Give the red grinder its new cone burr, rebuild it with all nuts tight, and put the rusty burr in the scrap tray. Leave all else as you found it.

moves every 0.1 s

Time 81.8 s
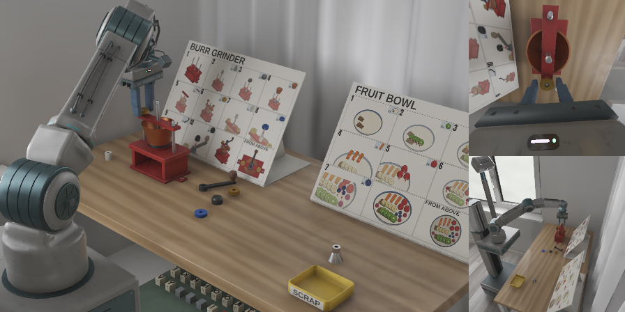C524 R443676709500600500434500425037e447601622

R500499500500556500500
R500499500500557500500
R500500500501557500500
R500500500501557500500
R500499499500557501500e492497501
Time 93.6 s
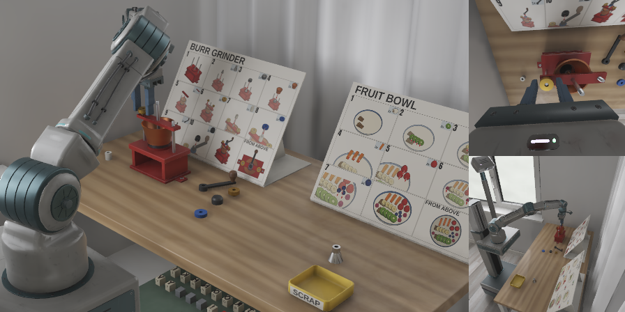C524 R443676709500600500575500433037e454606622

R500500500500522500500
R500500500500543500500
R500499500500554500500
R499499500500557500500
R500500500500557500500
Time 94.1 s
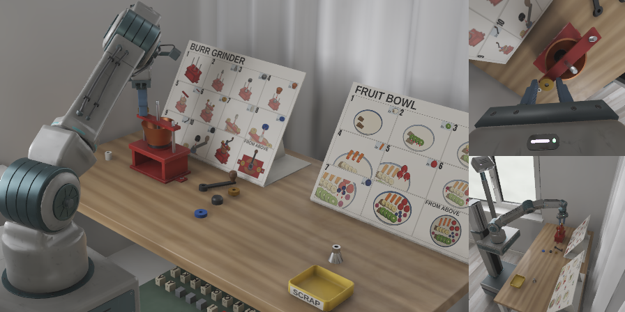C524 R443676709500600500498500400037e450603622

R500500500500556500500
R500500500500557501500
R500499500501557500500e493495500
R500499499500557500500
R500500499500557500500
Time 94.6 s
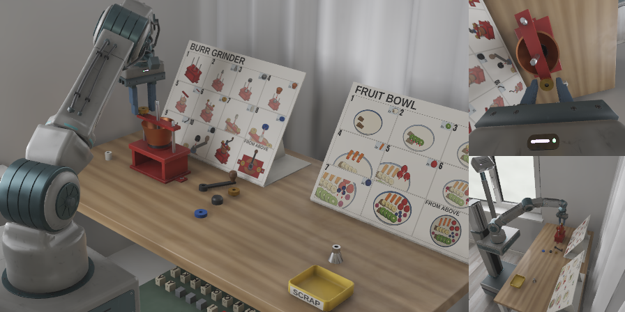C524 R443676709500600500411500454037e445600622

R500500500500556500500
R500500500500556500500
R500499500501557501500
R500500500501557501500
R500500500500557500500
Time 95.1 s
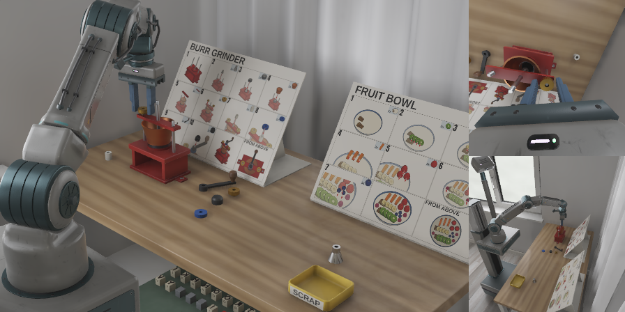C524 R443676709500600500417500556037e439597623

R500499500500557500500
R500499500500556500500
R500500499500556501500
R500501500500557501500
R500500500500557500500
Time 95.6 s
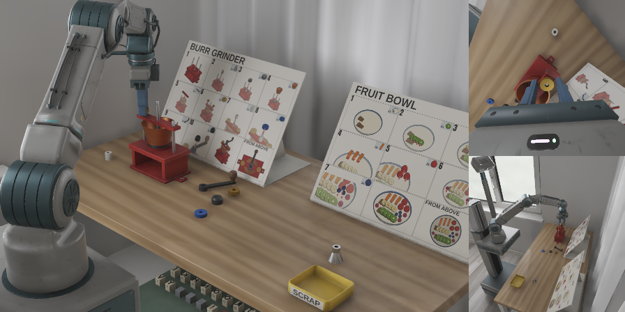C524 R443676709500600500509500600037e432597624

R500499500500557500500
R500500500500554500500e492500501
R500500500500535500500
R500500500500513500500
hold
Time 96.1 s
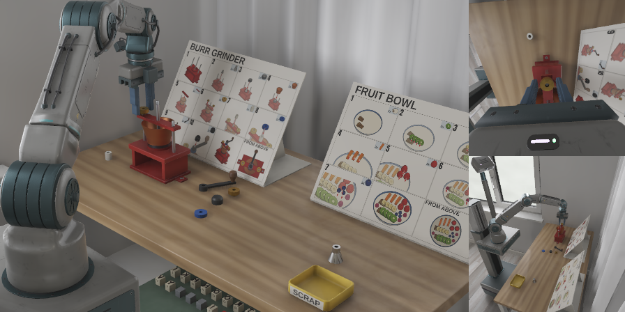C524 R443676709500600500567500575037e429597624

hold
R501500500500500500482
hold
hold
R500500499
R500500499500497500500
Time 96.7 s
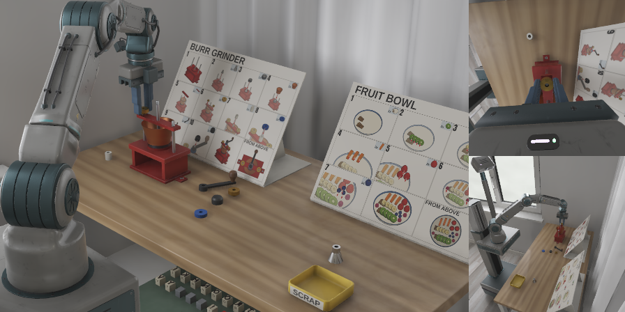C524 R443676709500600500567500575025e429597624

R500500499500477500492
R500500499500455500500
R500500499500444500500
R500500500500442500500
R500499500500442500500
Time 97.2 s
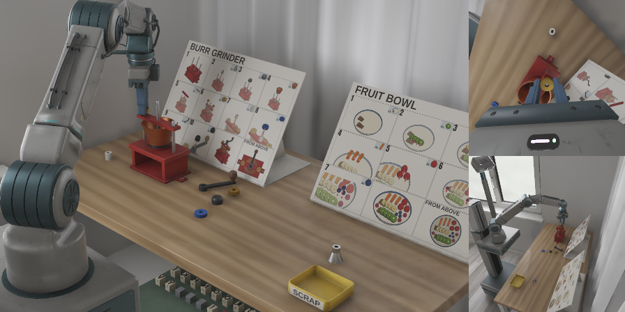C524 R443675709500600500495500600025e433597624

R501499500500441499500
R501499500500441499500
R501499500500442500500
R500499500500442500500
R500499500500441500500
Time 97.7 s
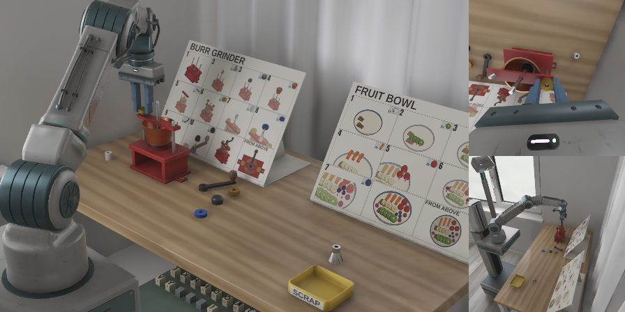C524 R443675709500600500409500541025e439598623

R500499500500441500500e515504498
R500499500500442499500
R500499500500442500500
R500499500500441500500
R500499500500441499500
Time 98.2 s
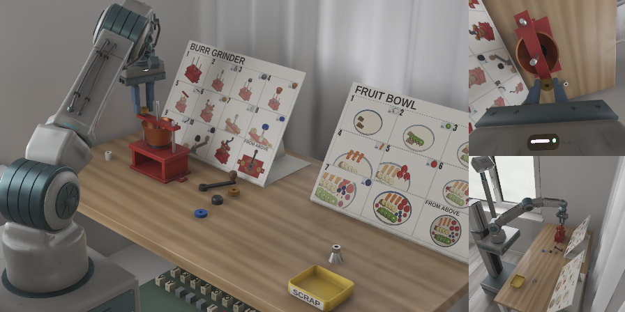C524 R443675709500600500423500437025e446600622

R500499500500442500500
R500499500500442500500
R500499500500441500500
R500499500500441500500
R499498499500441500500e512508499
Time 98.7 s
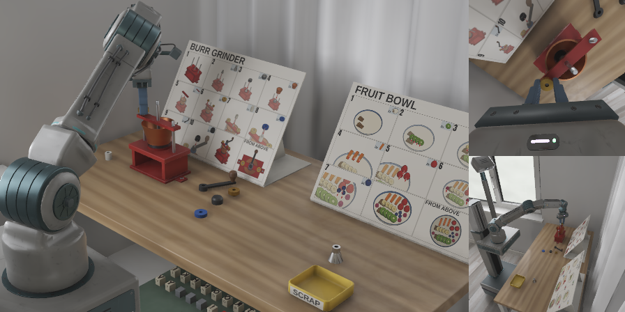C524 R443675709500600500522500402025e451603622

R500498499500442500500
R500498499500444500500
R500499499500463500500
hold
R500501499500498500500
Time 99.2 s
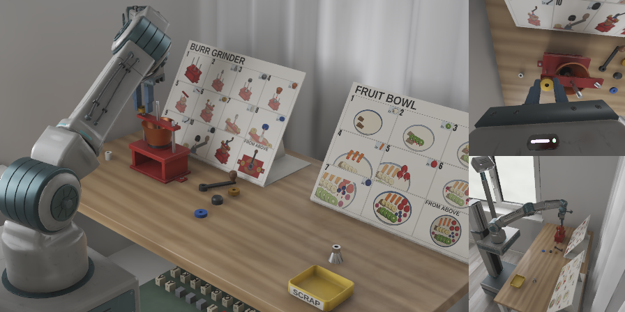C524 R443675709500600500583500445025e455606622

hold
R500499499
R499492499
R496485498500501500500
R482485496500502500500
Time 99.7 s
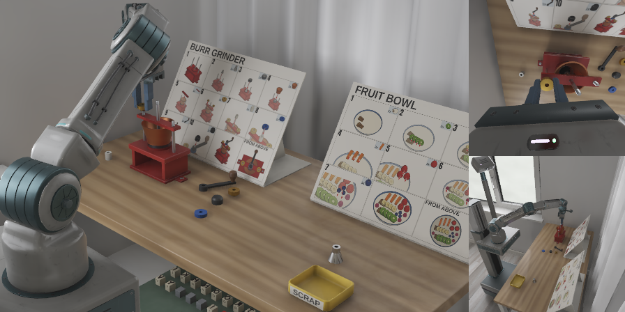C524 R442672709500600500583500444025e454605622

R466491493500503500500
R456504491500504500500
R453516491500504500500
R459529492500504500500
R466539494500505500500
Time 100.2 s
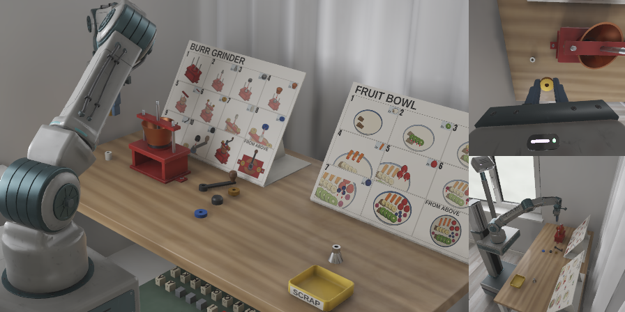C524 R421677704501600500579500439025e447600622

R475546495500505501500
R483550496500504501500e499519512
R490550498500504500500e501521511
R494547499500503500500
R497536499500502500500
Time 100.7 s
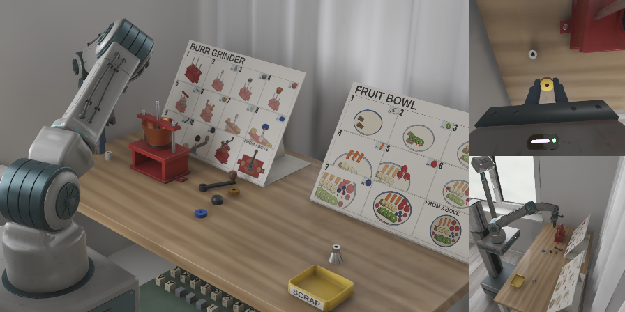C524 R412703702500600500574500433025e445610628

R500526499501502500500
R501516500501501500500
R500511500
hold
R500501500
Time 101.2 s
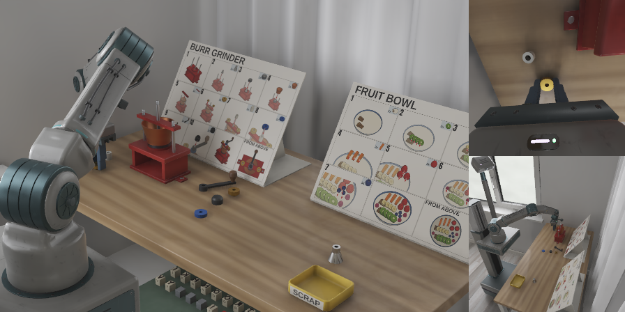C524 R412712702500600500573500432025e445614630

hold
hold
R500500500
hold
hold
hold
R500500500500500500513
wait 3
R500497500
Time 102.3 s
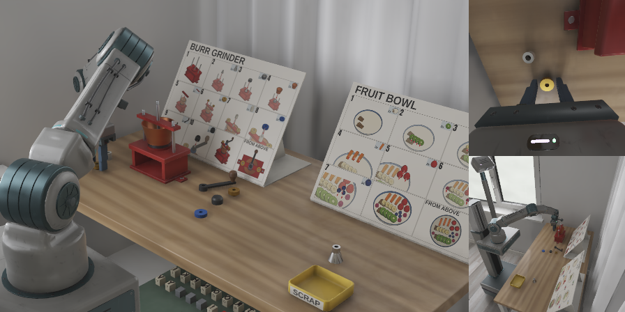C524 R412712702500600500573500432038e445614630

R500489500500501500500
R500477499500505500500
R501461499500512500500
R502449499500518500500
R504442500500522500500
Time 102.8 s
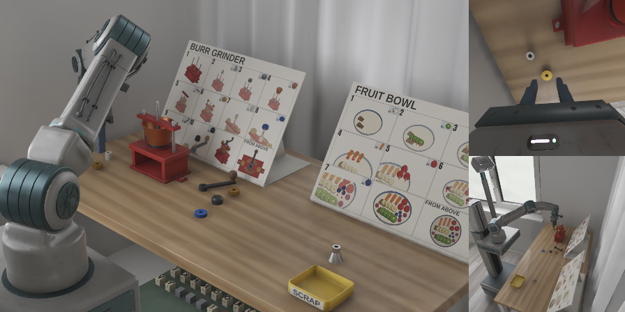C524 R412696702500600500561500421038e444605626

R507441499500525500500
R512441499500527500500
R517442498500528501500
R523445498500529501500
R531450497499530500500
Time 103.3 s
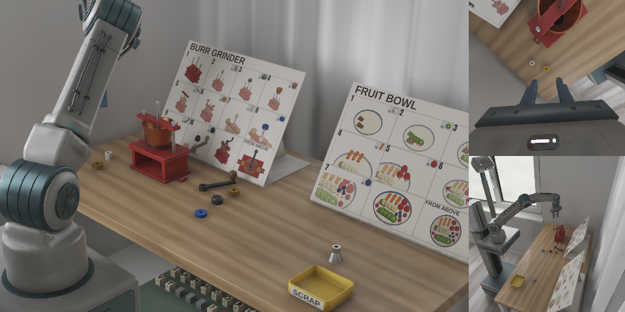C524 R420664702500600501514501401038e442591617

R541459496499530500500
R549472495500529500500
R555490495500528500500
R552510496500528500500
R540534497500528500500e519509500
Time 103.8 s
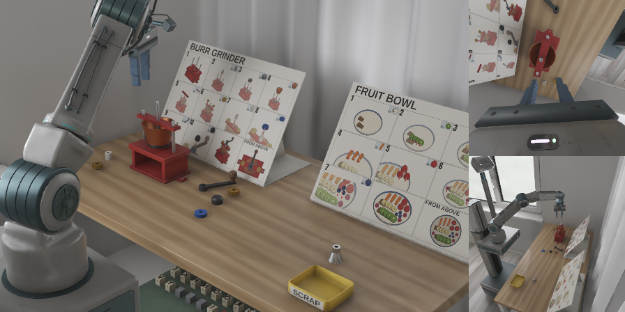C524 R446654700500600501460500408038e448588612

R526548498500526500500
R513549499500521500500
R504541499500515500500
R501530500
R501519500
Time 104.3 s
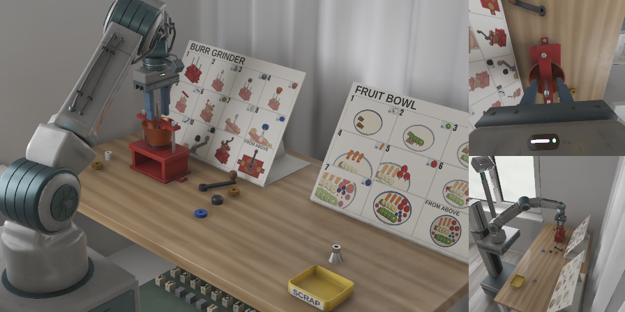C524 R453676699500600500432500427038e452594614

R500509500
hold
hold
R500499500
hold
R500499500500500500479
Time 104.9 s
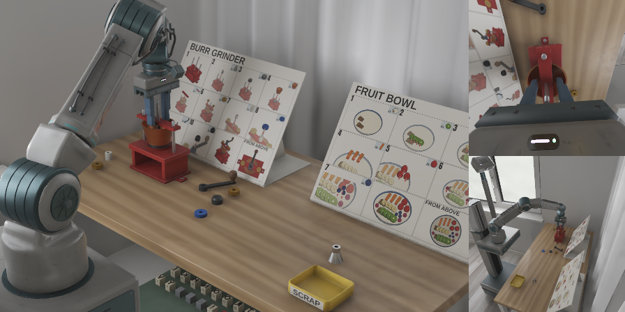C524 R453679699500600500432500427038e453594615

hold
hold
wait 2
R500494499
R500485499500500500490
R500474500
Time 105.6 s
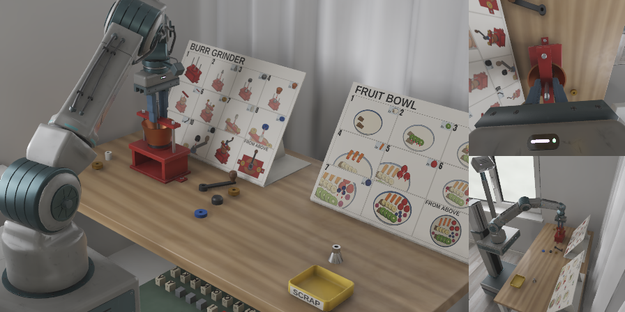C524 R453676699500600500432500427024e452593614

R500466500
R499463499
R498463497
R489473487
R476486472
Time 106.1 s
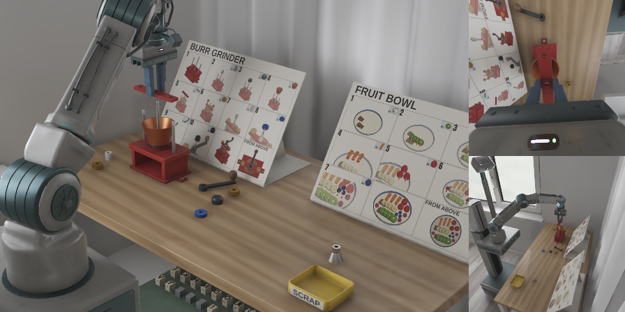C524 R451658697500600500432500427024e449587609

R468502462
R467516461
R472530466
R477540472
R482548479
